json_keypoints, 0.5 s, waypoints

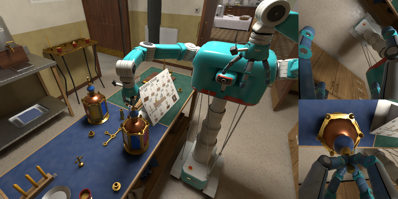R 549 -374 1151, -17 -4 -98, -77 63 11, 4, tips 0 -9 122, 9 0 122, 0 9 123, -9 0 122. L 414 67 1364, 0 0 -100, 0 -100 0, 126, tips 0 73 123, 73 0 123, 0 -73 123, -73 0 123. Base. Camera 1042 30 1645, -68 -42 -60, -52 85 -1
{"right": {"points": [568.9, -368.8, 1269.4, 557.7, -381.4, 1150.0, 539.4, -366.3, 1152.6], "thumb": [0.0, -8.8, 122.3], "index": [9.1, 0.0, 122.1], "middle": [0.0, 8.5, 122.8], "ring": [-9.4, 0.0, 122.3]}, "left": {"points": [414.4, 67.4, 1483.7, 414.2, -5.8, 1363.8, 414.1, 140.2, 1363.6], "thumb": [0.0, 72.7, 123.1], "index": [72.8, 0.0, 123.1], "middle": [0.0, -72.8, 123.1], "ring": [-72.8, 0.0, 123.1]}, "base": [0.0, 0.0, 0.000]}

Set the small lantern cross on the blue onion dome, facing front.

{"right": {"points": [569.1, -369.1, 1262.9, 556.4, -380.4, 1143.7, 541.0, -367.7, 1145.8], "thumb": [-1.0, 7.3, 112.1], "index": [-10.9, -3.0, 109.1], "middle": [-2.0, -13.4, 107.8], "ring": [11.5, -3.0, 107.4]}, "left": {"points": [414.0, 67.5, 1483.6, 413.9, -5.6, 1363.6, 413.8, 140.5, 1363.6]}, "base": [0.6, 0.0, 0.000]}
